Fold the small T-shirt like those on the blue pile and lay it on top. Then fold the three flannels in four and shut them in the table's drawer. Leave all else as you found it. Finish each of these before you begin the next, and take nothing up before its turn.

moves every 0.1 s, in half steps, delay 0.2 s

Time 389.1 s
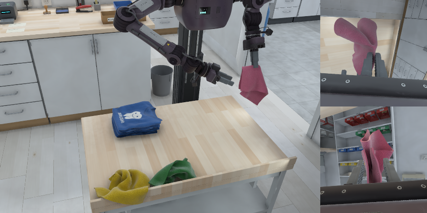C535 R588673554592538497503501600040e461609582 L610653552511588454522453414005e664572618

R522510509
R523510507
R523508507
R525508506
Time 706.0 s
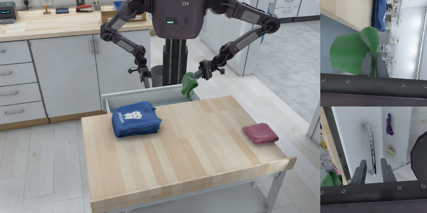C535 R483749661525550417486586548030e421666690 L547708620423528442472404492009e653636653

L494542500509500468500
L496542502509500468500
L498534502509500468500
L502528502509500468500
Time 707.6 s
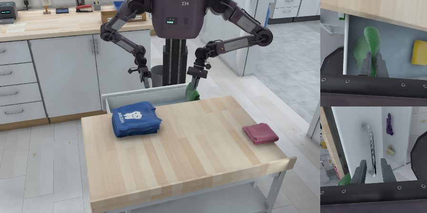C535 R483749661525550417486586548030e421665690 L552727622483590460408471473008e643653642

L514508504509500466500e432522400
L516506502509500466500e436514413
L516504504509500468500
L514502504507500472500
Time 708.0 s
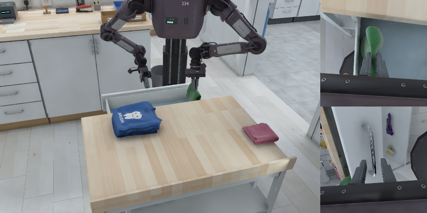C535 R483750661525550417486586548030e421665690 L554729622505594466404496473008e631658626

L510500504506500480500
L506500504504498486500
hold
L500500500500500498500
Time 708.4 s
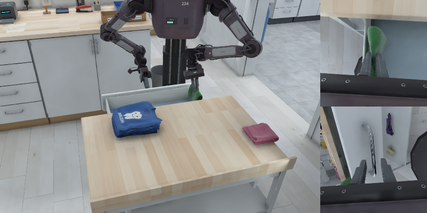C535 R483749661525550417486586548030e421665690 L556729623519593470404511473008e626660622

hold
hold
hold
hold
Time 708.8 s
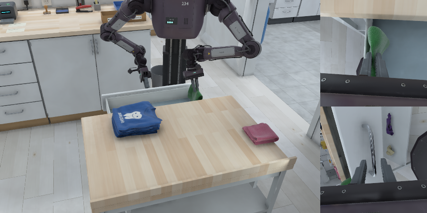C535 R483750661525550417486586548030e421665690 L556729623521593471405513472008e625660621

L502500502
L504500502500500498500
hold
hold
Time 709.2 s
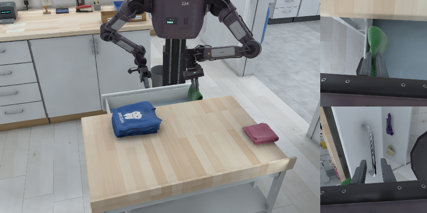C535 R483750661525550417486586548030e421665690 L557729623521593471405513472008e625660621

hold
hold
hold
hold
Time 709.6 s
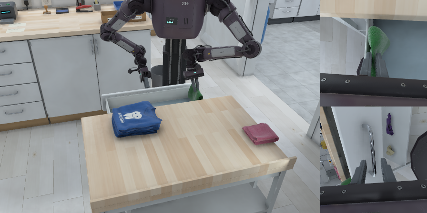C535 R483750661525550417486586548030e421665690 L557729623522593470405514472008e625660621

hold
hold
hold
hold
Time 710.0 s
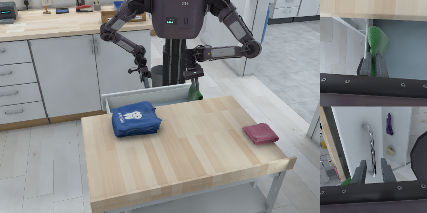C535 R483750661525550417486586548030e421665690 L557729623522593470405514472008e625660621

L502500500502500496500
L502500502504500490500
L504500502506500484500
L504500502506500480500
L504502502507500478500e478522505
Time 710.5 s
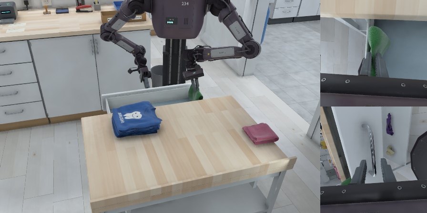C535 R483749661525550417486586548030e421665690 L557730623526592472406519473008e622662620

L502502502507500476500e480526514
L498502504506500480500e495536546
L502504502504500484500e512542578
L508510500504500488500e512532568
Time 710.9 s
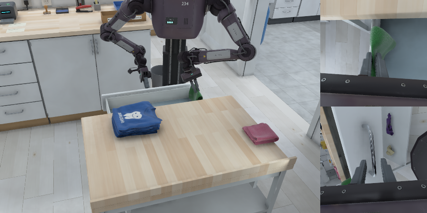C535 R483749661525550417486586548030e421665690 L557730623541588477410535474008e619668625

L504514500502500492500e499520538
L498518498
L494520498500500498500
L488516498
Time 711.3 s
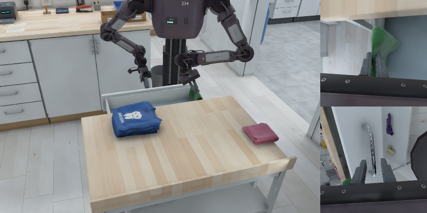C535 R483749661525550417486586548030e421665690 L558733623548585479413543475008e619673635

L482512496
L474510493
L470510491
L468510493
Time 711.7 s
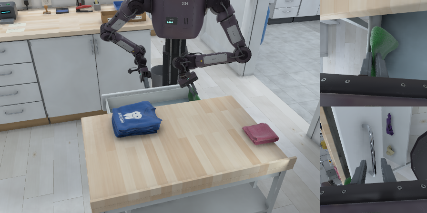C535 R483750661525550417486586548030e421665690 L555736622549585479414543475008e615676635

L468510493
L470512493500500498500
L472514493
L474516493502500498500
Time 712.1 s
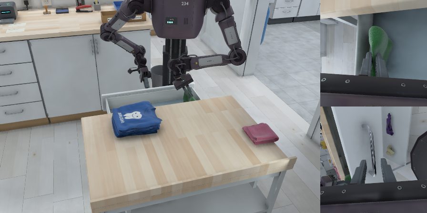C535 R483750661525550417486586548030e421665690 L547739620549585479414544475008e608679635

L474516493502500498500
L474518493500500496500
L474518493500500496500
L476518495
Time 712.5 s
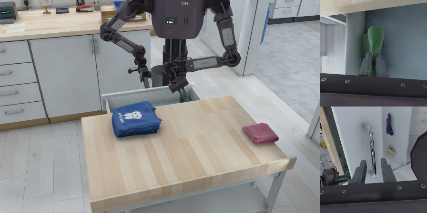C535 R483750661525550417486586548030e421665690 L541742618551584480415546475008e600682635

L478518495502500498500
L478520495502500496500
L478520495
L480520494500502498500
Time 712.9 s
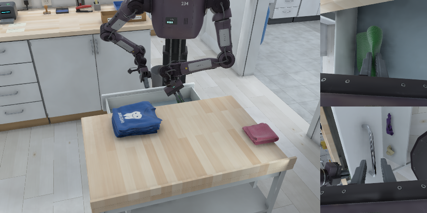C535 R483750661525550417486586548030e421665690 L535747616553583481416548475008e593683636

L482518494500502498500
L484518496500500496500
L486518496
L486518496502500496500
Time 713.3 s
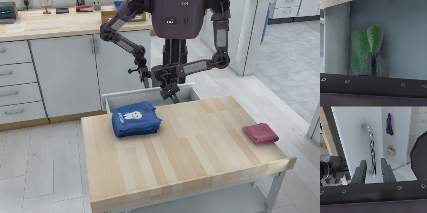C535 R483750661525550417486586548030e421665690 L531751615554582480417550476008e588684636

L488516498
L492512500500500498500
L496508500500500498500
L498504500
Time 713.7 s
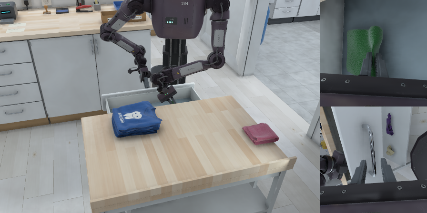C535 R483750661525550417486586548030e421665690 L528755614557580481418553476008e581685637

hold
hold
hold
hold
L498498500
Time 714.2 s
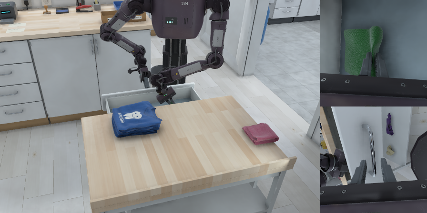C535 R483750661525550417486586548030e421665690 L527756614557580481419553476008e580685638

L494498498
L490498496500500498500
L486498496502500496500
L484496496502500496500
L484496496500500496500
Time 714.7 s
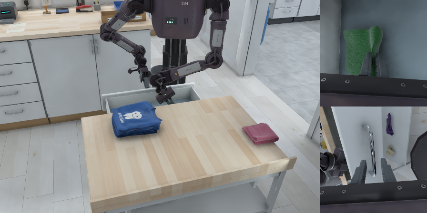C535 R483750661525550417486586548030e421665690 L525756614558579482419554476008e577685637

L484496494
L486498494500500498500
L490498496502500498500
L492498498
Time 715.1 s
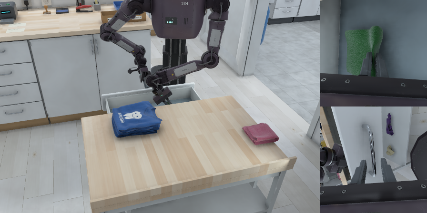C535 R483750661525550417486586548030e421665690 L522755613560578482420556477008e573684637

L496498500500500498500
hold
hold
hold
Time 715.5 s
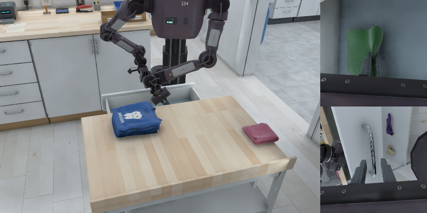C535 R483750661525550417486586548030e421665690 L520755612561577483421557477008e570684637

R500492502502498500500 L502500502
R500480504506496498500e476478499
R500468508510494496500e462462499
R500458510512492496500e454450495
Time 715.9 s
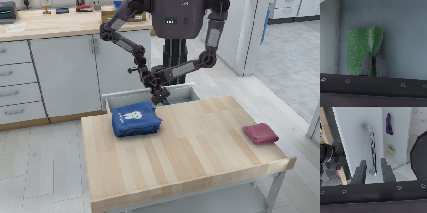C535 R483748661526551418486586549030e420665689 L520755612561577482421557477008e570684637

R498452508514488496500e450440487
R498448508516488494500
R500450508516488494500
R502454506516488494500
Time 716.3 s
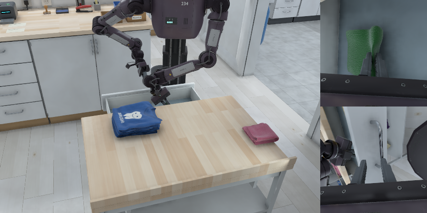C535 R482739663534558426485581557030e411654688 L520755612561577482421557477008e570684637

R504460498518488494500
R506464490518488494500
R507464478518486492500
R511464468520486492500
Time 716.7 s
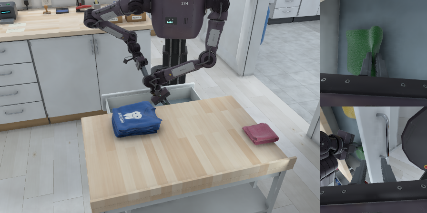C535 R483729663544566439483572567030e400638679 L520755612561577482421557477008e570684637

R515466460520486492500
R515466458520486492500
R515470460518486494500
R513474464516488494500
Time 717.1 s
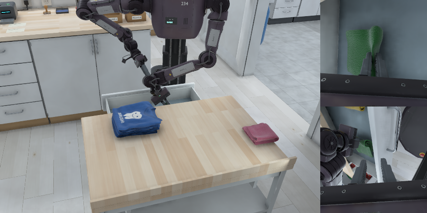C535 R485721654554571455480563575030e395622670 L520755612561577482421557477008e570684637

R509480474512492496500
R506488484508494498500
R506494492
R502498498
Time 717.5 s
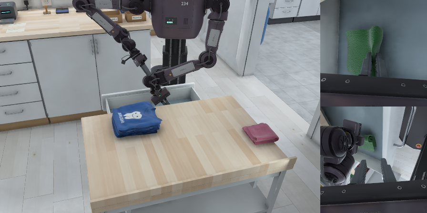C535 R487717648559573466477556580030e394612666 L520755612561577482421557477008e570684637

hold
hold
L506492502500500502500
L510484504498500504500
L514476504496500506500
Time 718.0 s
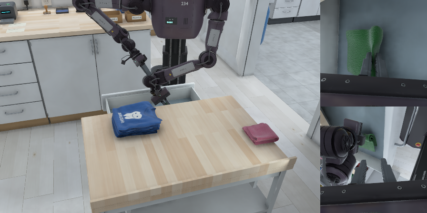C535 R487717647559573466476556580030e394611666 L520755612561577482421557477008e570684637

L516468506496500510500
L518464508496500512500
L520462508496500514500e548496485
L522462507494500516500
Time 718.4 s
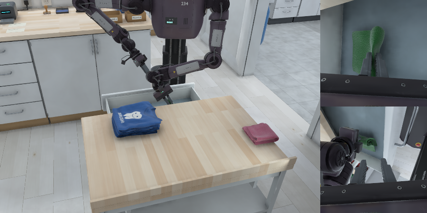C535 R487717647559573466476556580030e394612666 L523749613555581480417551476008e578684636

L522462505494500518500
L524460507493500524500
L524458509493498528500
L520460508493500528500
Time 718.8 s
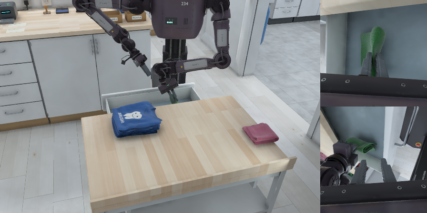C535 R487717647559573466476556580030e394612666 L527741614544587477411539474008e590683633

L512466504491500528500
L502474502491500528500
L494478500491500530500
L492480498491500530500
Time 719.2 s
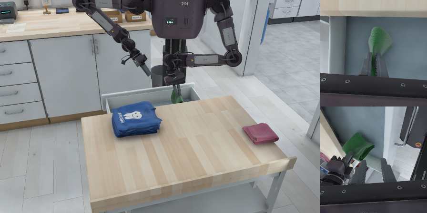C535 R487717647559573466476556580030e394611666 L531733615525593472405517472007e605679633

L492480498491500530500
L492482498491500530500
L492482498491500530500
L490484498491500530500
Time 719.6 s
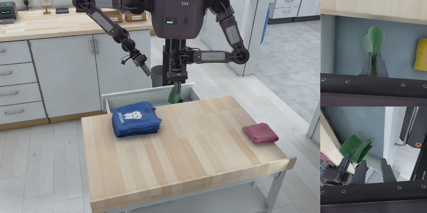C535 R487717647559573466476556580030e394611666 L528729614504594466404494472007e614675633

L488484498491500530500
L488486498491500530500
L490488498491500532500e532474499
L490492498491500532500e528478503
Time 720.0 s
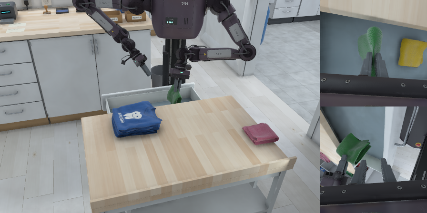C535 R487717647559573466476556580030e394611666 L526725613481589459409468473007e624668632

L488494498491500530500e524480503
L486494496491500530500e520484506
L484494496491500530500
L480494494491500530500
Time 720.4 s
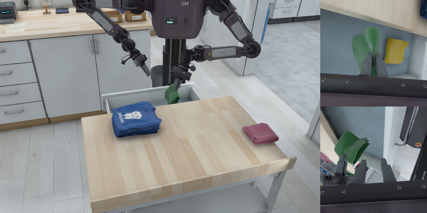C535 R487717647559573466476556580030e394611666 L523723613464581454417449476007e628665632

L476496495491500530500
L470496493491500532500
L468496493491500532500
L466494493491502530500
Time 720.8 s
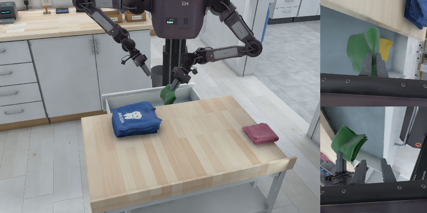C535 R487717647559573466476556580030e394611666 L517723611445566448433429480007e631664635

L466494493491502528500
L466496491491500528500
L466498491491500528500
L468498491493500526500
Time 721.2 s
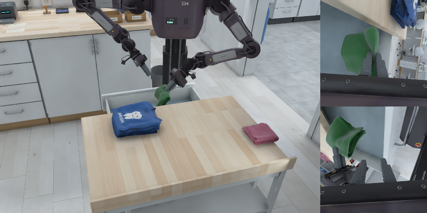C535 R487717647559573466476556580030e394611666 L509722609433549445450415485007e628667635

L468498493493500524500
L468506493493500522500
L466516491493500522500e462526497
L466526491495500522500
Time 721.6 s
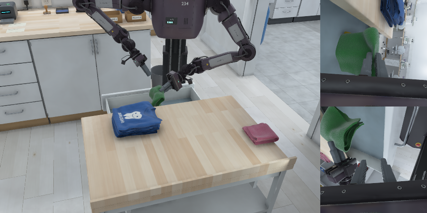C535 R487717647559573466476556580030e394611666 L503722607426535443464407490007e624670636

L468530491494500520500
L474528495496500514500
L484520496496500510500
L494510500
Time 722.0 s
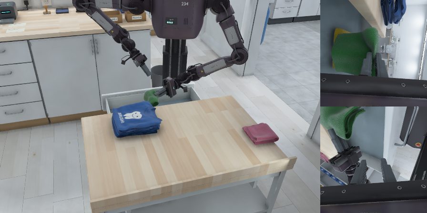C535 R487717647559573466476556580030e394611666 L494729604421520442479402494007e613678637

hold
hold
hold
hold
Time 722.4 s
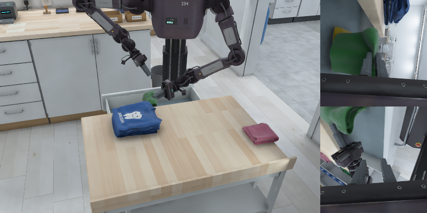C535 R487717647559573466476556580030e394611666 L493730604421518441481402495007e611679637

hold
L500498502500500502500
L500500500
L502508500
L502518502
L502524502500500500500
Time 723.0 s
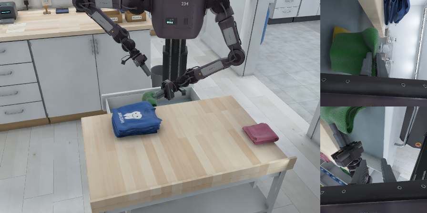C535 R487717647559573466476556580030e394611666 L493731604421518441482402494007e611679637

L504526502500498498500
L510520504500498496500
L516512508502500496500
L526508509502500496500
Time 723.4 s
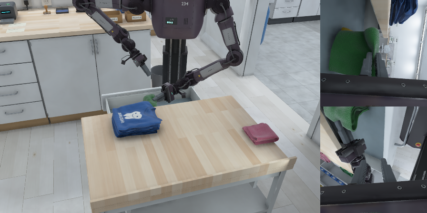C535 R487717647559573466476556580030e394611666 L494736604422520441480402494007e609680639

L534508509502500494500
L538510511502500492500
L536508511502500492500
L532510511504500490500
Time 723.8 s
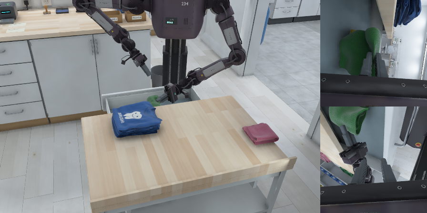C535 R487717647559573466476556580030e394611666 L499738606423524441476403492007e613679639

L528514509504500488500e518486492
L526514509504500488500
L526514509504500488500
L526516509504500486500
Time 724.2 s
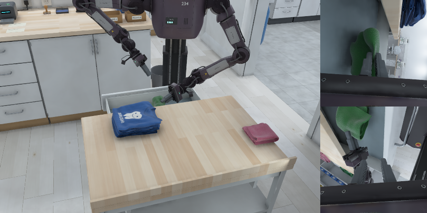C535 R487717647559573466476556580030e394611666 L506741608425532442468406490007e618676639

L524516507504500484500
L522516507504500484500
L522516507504500486500
L520518508506500486500
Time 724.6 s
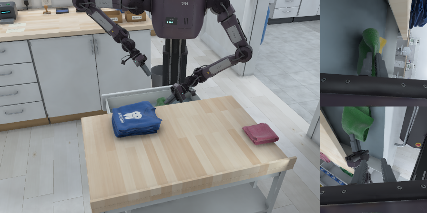C535 R487717647559573466476556580030e394611666 L512745609430543443456411487007e621673639

L518518508506500484500
L518516506504500484500
L516516506504500486500
L514516506504500486500
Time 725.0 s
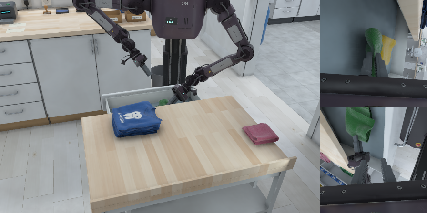C535 R487717647559573466476556580030e394611666 L515749611434551445448416484007e623672639

L512516504504500486500
L510516504506500488500
L508514504504500488500
L506512504502500490500
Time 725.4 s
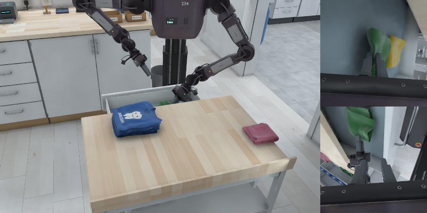C535 R487717647559573466476556580030e394611666 L518753611440559446439422482007e623672639

L504508504502500494500
L504504502502500496500
hold
hold
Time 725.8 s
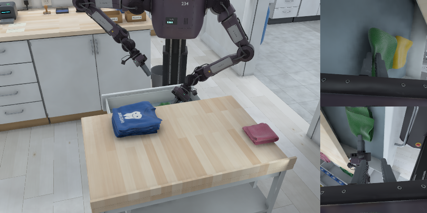C535 R487717647559573466476556580030e394611666 L519755612444564448435427481007e623672638

hold
L500498502500500500527
L498498500
L496496500
L496494500
L496492500
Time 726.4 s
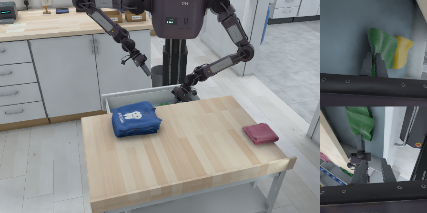C535 R487717647559573466476556580030e394611666 L519755611444564448435427480008e623672638

L496492498
L496494500
L498492500
L504492502
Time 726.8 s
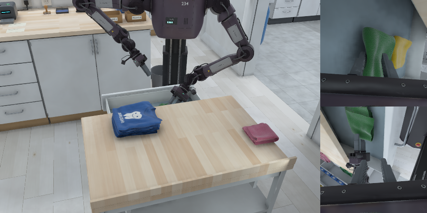C535 R487717647559573466476556580030e394611666 L517753611444564448435427480034e622672638

L510492504
L514490508500500498503
L518488510502500496500
L522486511502502494500
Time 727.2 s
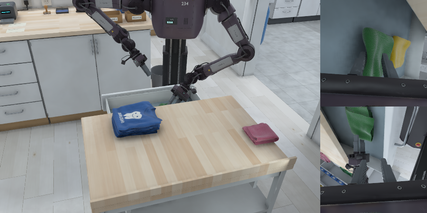C535 R487717647559573466476556580030e394611666 L518752611444564448434427480034e623672638

L524482509502502494511
L524470509500500500500e526478497
L528456507498500506500e532472499
L530442505496500508500e540462505
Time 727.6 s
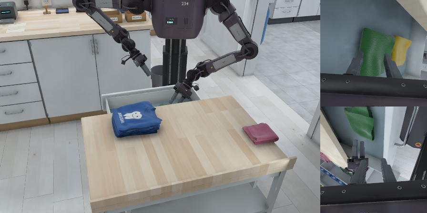C535 R487717647559573466476556580030e394611666 L524747614446567449432430480045e629667638

L530436503498500506500
L524444503498500506500
L516460502
L508478502
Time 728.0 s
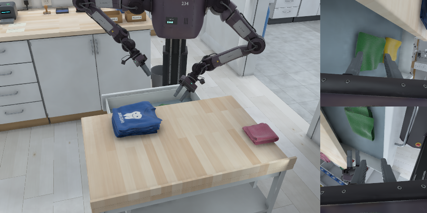C535 R487717647559573466476556580030e394611666 L530735614443564448435426481045e638659639

hold
hold
hold
L512490500498500504505
L526480499498500508500
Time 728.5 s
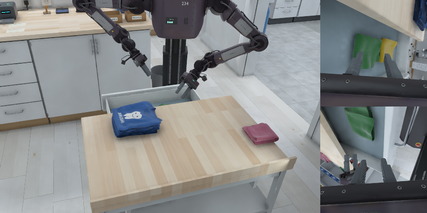C535 R487717647559573466476556580030e394611666 L531732614442563448436426481045e639657640

L546468499496498510500
L562456497496498514500
L578448494494500518500
L588444492494500518500
